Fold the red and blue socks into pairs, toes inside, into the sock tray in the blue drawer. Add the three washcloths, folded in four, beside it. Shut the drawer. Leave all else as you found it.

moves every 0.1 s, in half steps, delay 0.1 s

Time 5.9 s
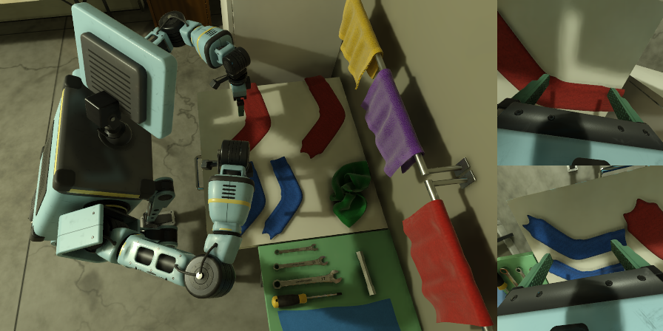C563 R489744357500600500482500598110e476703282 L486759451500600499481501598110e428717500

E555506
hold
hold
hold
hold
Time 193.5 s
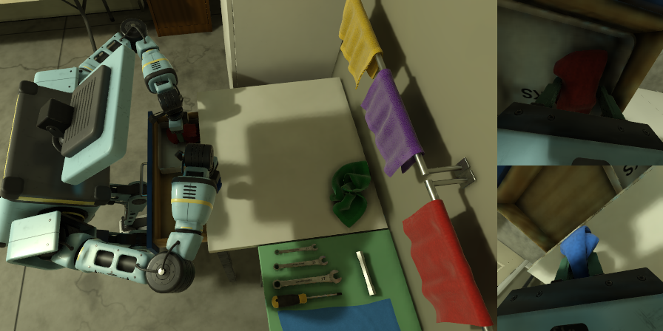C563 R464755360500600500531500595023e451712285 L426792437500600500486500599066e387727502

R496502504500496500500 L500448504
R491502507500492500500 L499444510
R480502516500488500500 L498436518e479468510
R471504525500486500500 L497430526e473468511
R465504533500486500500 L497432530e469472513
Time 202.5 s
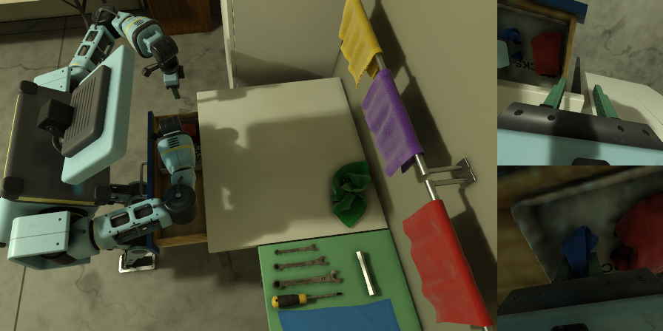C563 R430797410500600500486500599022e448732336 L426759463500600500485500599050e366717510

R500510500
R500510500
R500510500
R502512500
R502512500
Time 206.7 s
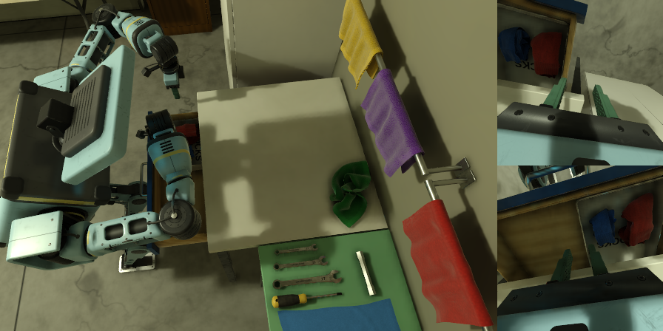C563 R431764392501600501486499599032e453715319 L426759463500600500485500599050e366717510

R512480435
R513484431e503492430
R513488431e499490430
R510494441
R508496459
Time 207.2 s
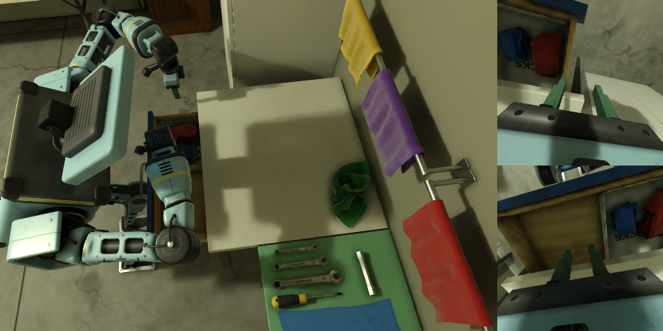C563 R434759374501600501486499599032e454713301 L426759463500600500485500599050e366717510

R504500478
hold
hold
hold
E498492
E492469
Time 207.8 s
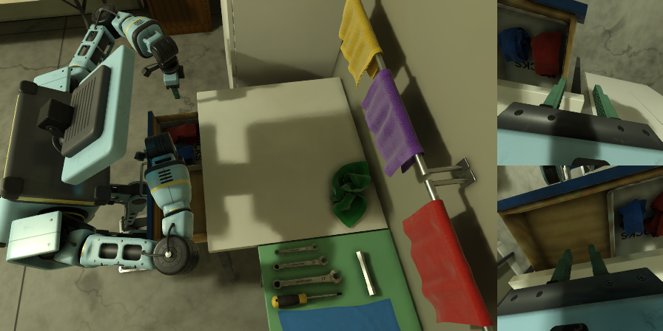C563 R435759370500600500486500599032e453713295 L426759463500600500485500599050e366717510

E485436
E478403
E473381
E472376
E475390
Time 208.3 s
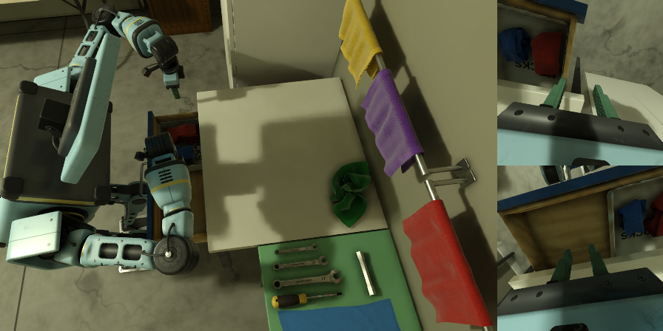C563 R435759370500600500486500599032e453713296 L426759463500600500485500599050e366717510

E482420
hold
hold
hold
hold
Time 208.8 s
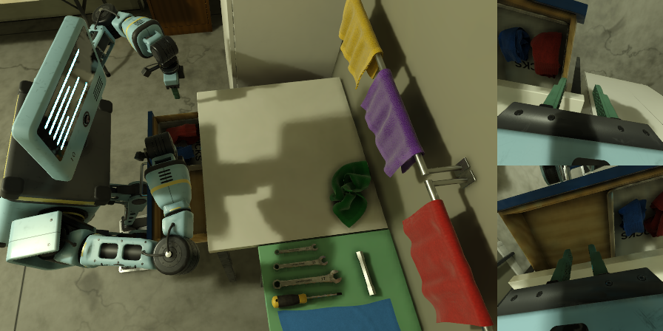C563 R435759370500600500486500599032e453713296 L426759463500600500485500599050e366717510

hold
hold
hold
L502498498500508500490
L506498496502516500500
L508496493502524498500
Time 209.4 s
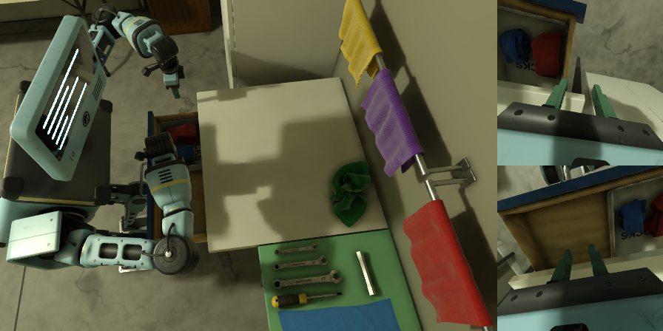C563 R435759370500600500486500599032e453713296 L426759462500600500489500599040e366717510

L509494491502530498500
L509494491502534498500
L511494491504534498500
L511494491504534498500
L511494489502534498500
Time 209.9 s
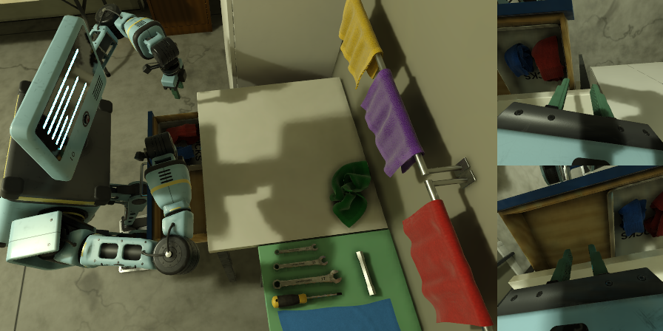C563 R435759370500600500486500599032e453713296 L428757460502600502518497598040e369716509

L511494489502534498500
L509494491504534498500
L509494491504534498500e512488493
L511494489502534500500
L511494489502534498500
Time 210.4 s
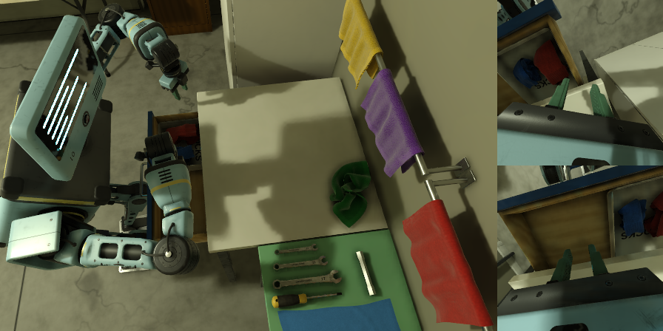C563 R435759370500600500486500599032e453713296 L431756458505600504545494589040e373715508

L509496491504534498500
L509494491504534498500
L511494489502534498500
L511494489502534498500
L511494491502534498500
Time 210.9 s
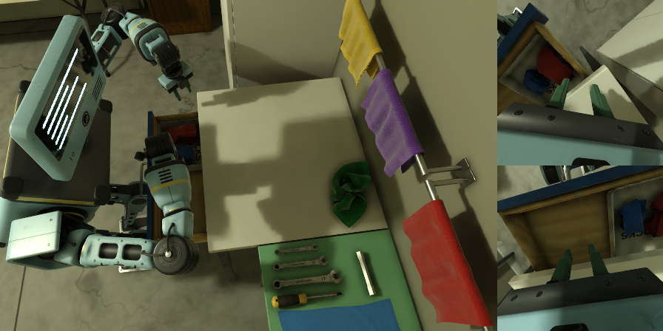C563 R435759370500600500486500599032e453713296 L434754455508600504573491568040e376714506

L511494491504534498500
L511494489504534498500
L511494489502534500500
L509494491502534500500
L509494491504534498500e506490496
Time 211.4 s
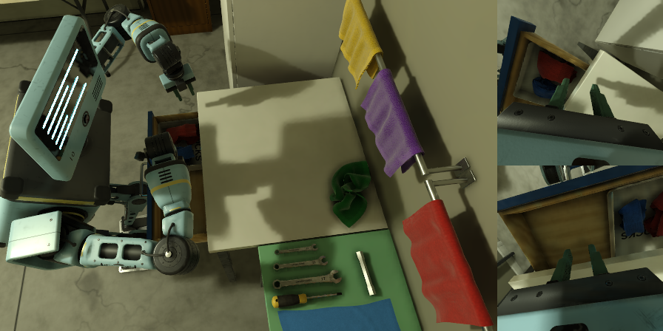C563 R435759370500600500486500599032e453713296 L437753452511599503590489541040e379714505

L509494489504532498500
L507496489502526498500
L508498493500518498500
L504498498
L500498500500502500500
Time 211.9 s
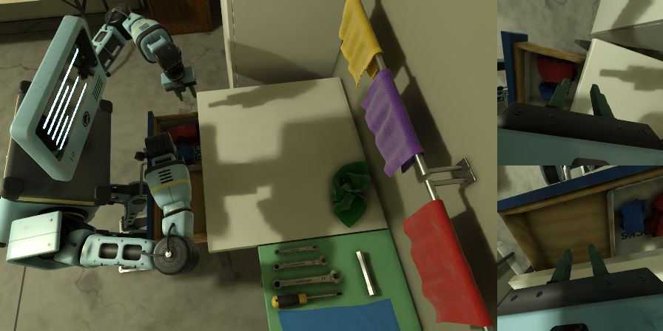C563 R435759370500600500486500599032e453713296 L439752450514599503597486519040e381713504

L500500500
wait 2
R498500502500500502500
R496500502502502504500
R490500505504504506500e500498494
R487500509507506508500e499496492
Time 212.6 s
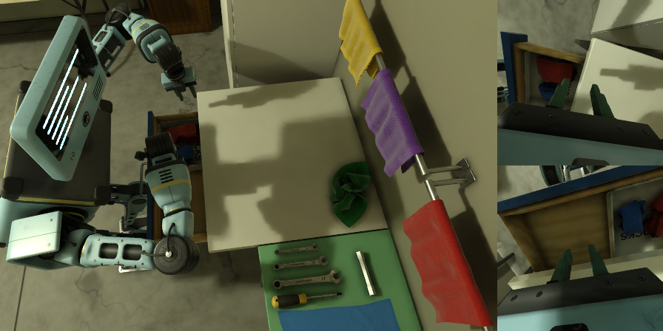C563 R435759371499600501486499599032e453713296 L439751450514599503597486518040e381713504

R483500513509508511500e500500494
R477498516511510515500e499502492
R473498518513512517500e499502488
R469494520514516521500e497494490
R466490525516518525500e497498490
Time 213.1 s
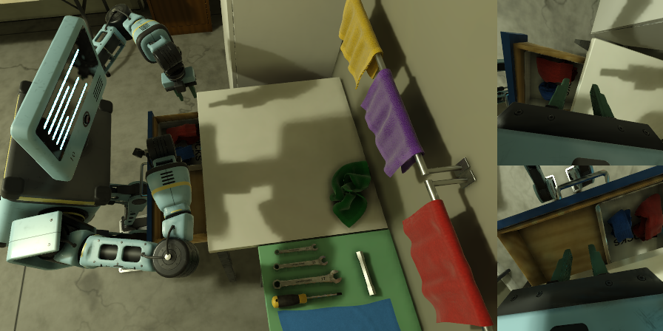C563 R429759374488599510495489599032e453713294 L439751450514599503597486518040e381713504

R462484529518522527500e497498488
R460480531518524531500e497498486
R460474533519526535500e497498484
R463466537521530538500e496502480
R465460539521532542500e496504478
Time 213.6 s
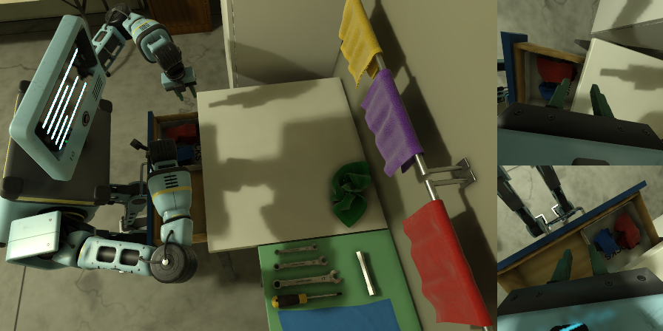C563 R420754382467590530520476595032e452712290 L439751450514599503597486518040e381713504

R469452541519536545500e496504480
R475444542520538549500e494498480
R481436542520540551500e494500476
R493430541520542555500e494502472
R503426540518544557500e494502472
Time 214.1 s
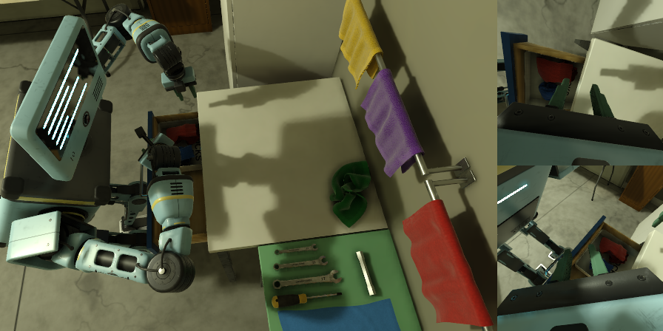C563 R412740393450563559561477576032e451712284 L439751450514599503597486518040e381713504

R519422539519546561500e492498475
R531418536519546563500e492498477
R546420531519546565500e492502479
R558424526519546565500e494506478
R572428519517548565500
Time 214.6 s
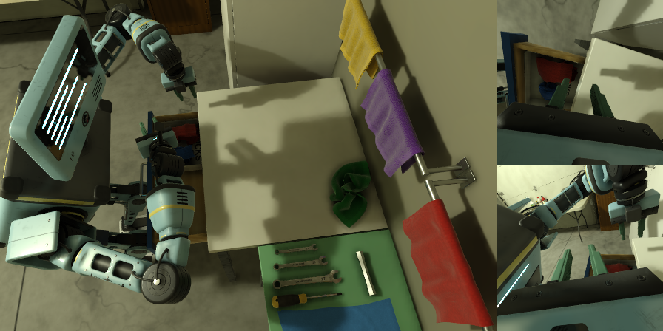C563 R417722402455527585589506545032e449711278 L439752450514599503597486518040e381712504

R579438514517548567500
R587440509519548565500
R592458503519546563500
R598470496517546561500
R598484492517546559500
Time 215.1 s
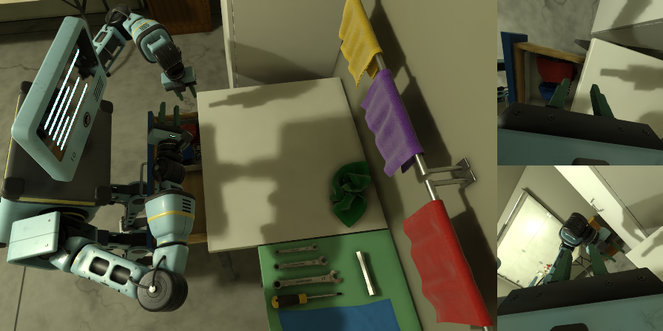C563 R437704406491494599582556511032e448711274 L439751450514599503597486518040e381713504

R595494489514546555500
R589508485512546551500
R585516481510546547500
R579528478510544545500e505492518
R570534475507544542500e507490517
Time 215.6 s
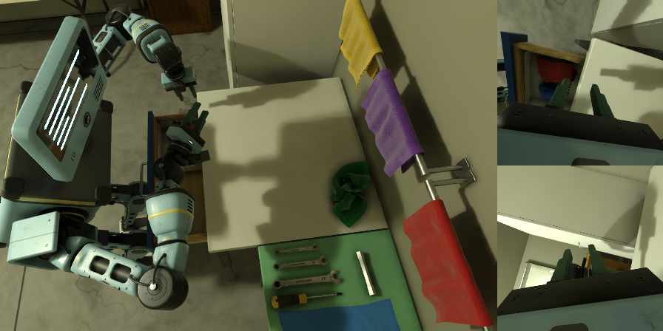C563 R465703402542489590539592493032e448710276 L439751450514599503597486518040e381713504

R562540469505544538500e508494519
R554546466503542536500e508496519
R547546462500540532500e503492518 Le500500500
R539544459500540528500e503490518 Le500502500
R531542459500538526500e504492520
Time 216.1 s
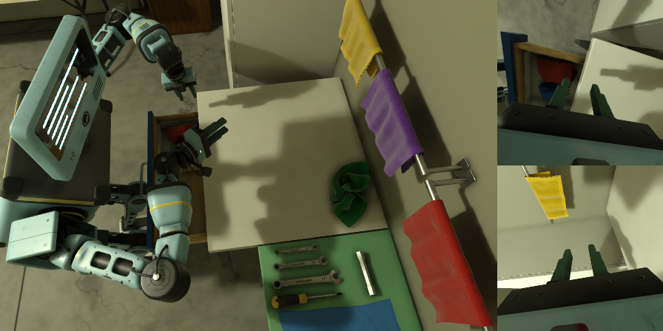C563 R481714394574506567502599490032e449709280 L439751450514599503597486518040e381713504

R525542458498536522500e503494518
R519538458496534520500e503496518
R513536459495530518500e503498512
R509530461497528514500e501494512 Le500500500
R505528463497526512500e501492512
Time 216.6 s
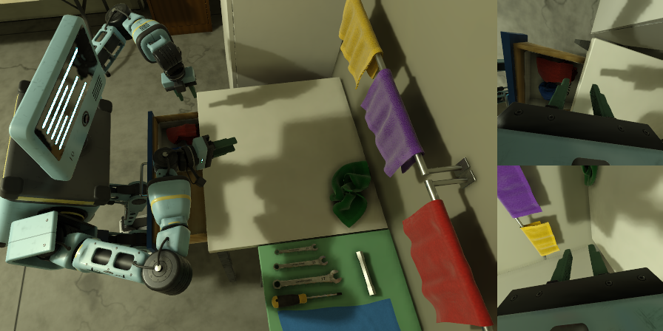C563 R487725383589523540478597491032e450708284 L439751450514599503597486518040e381712504

R504524470495522510500
R502516474495518508500
R500514478496514506500
R501512482498512504500
R499508486498510504500
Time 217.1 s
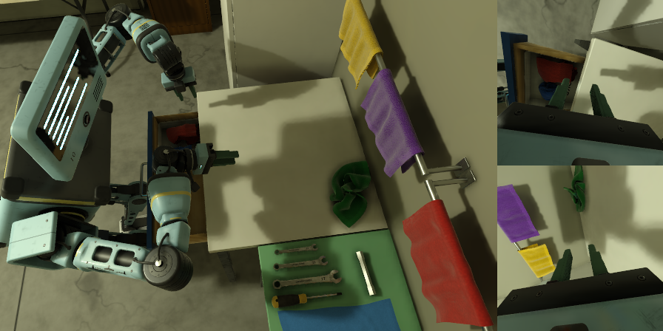C563 R488730374592532522468595493032e451707287 L439751450514599503597486518040e381713504

R499504492
hold
hold
R500500502500500498518 L508496497502500494510
R500500504 L519490492503502484500
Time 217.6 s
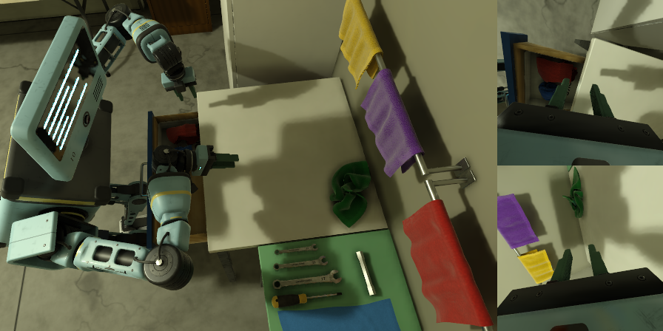C563 R488732372592534517466594494032e451707287 L439751450514599503597486518040e381713504

R503500508500502498500 L531486490504502476500
R503498510 L539482487506502469500
R503498512500502498500 L543480487505500465500
R501498510 L543480485505500463500
R501498512500500498500 L543480485505502465500
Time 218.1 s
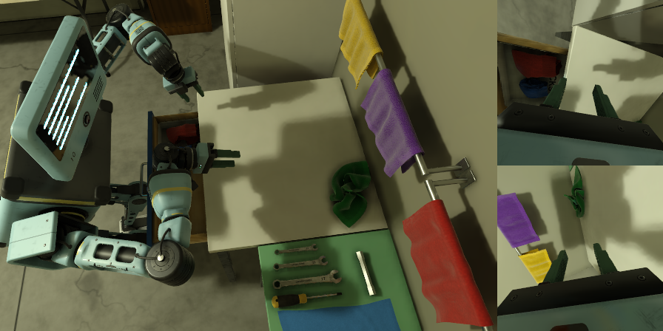C563 R488731374593533516468594494050e451707290 L446748448533594506593467516050e382712504

R503498512502500496500 L543480487505502465500
R503498510e501496512 L541478487505502465500
R503498510500502498500e501492512 L541476485505502463500
R501498510500502498500 L541476485505502465500
R501500512500500498500 L541480485505500465500
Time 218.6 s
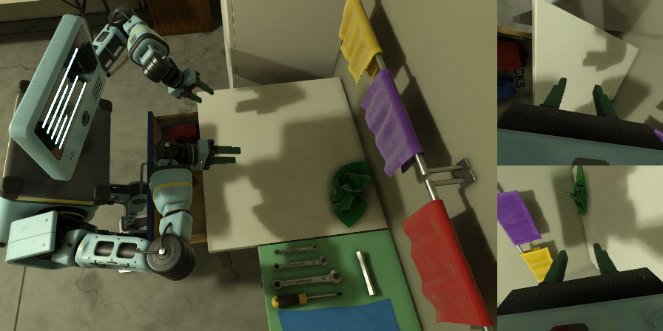C563 R489730377594530516470595495050e452706293 L459741443564576510575435513050e384712503

R503498510502500496500 L541476485505500465500
R503498510 L539476485505502465500
R503498512500502498500 L539476485505502465500
R503498512500502498500 L539476485505502465500e517506491
R503498510500502496500 L537474485505500465500
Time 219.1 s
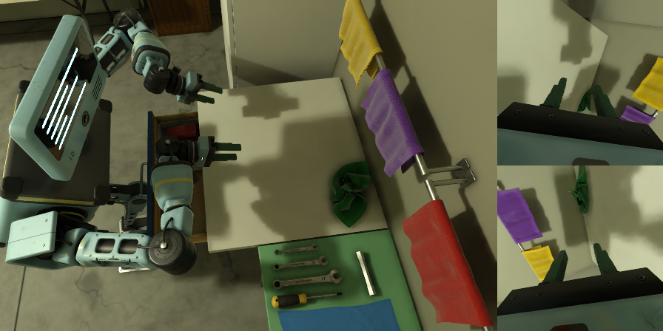C563 R489730380595528515472596496050e452706297 L470736439584552513551415508050e389715501

R503498510 L535474485505502465500
R501498508 L527480488504502472500
R500498506 L519486492502500480500
R500498502502500498500 L510492495
hold
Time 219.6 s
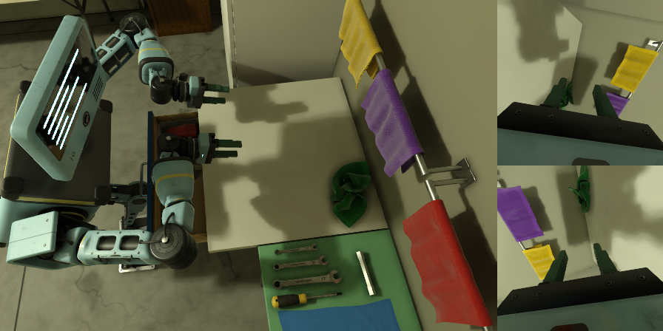C563 R490730382595526514474596496050e452707300 L478730436595528514528404504050e393718498

R500502500500500500500
hold
hold
hold
B502501500
B503502500
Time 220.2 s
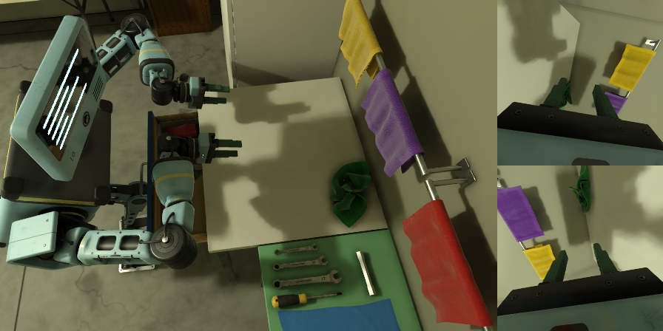C563 R490730383596526514475597496050e452707300 L478730436595526514526403504050e393718498

B505502500
B506502500
B507503500
L502500500 B508504500
B509504500
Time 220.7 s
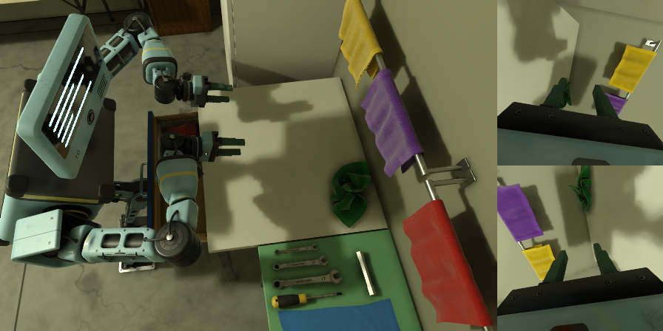C563 R493730384596526514474597496050e455707301 L481730438595526514526403504050e396718500

B510504500
B511505500
B512506500
B512506500
B513506500
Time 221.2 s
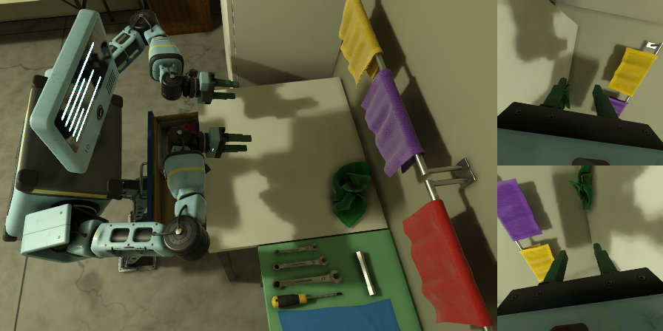C563 R498730388596526514475597496050e460707305 L487730442595526514526403504050e401718503

B514506500
B515506500
B515507500
B515507500
B515507500
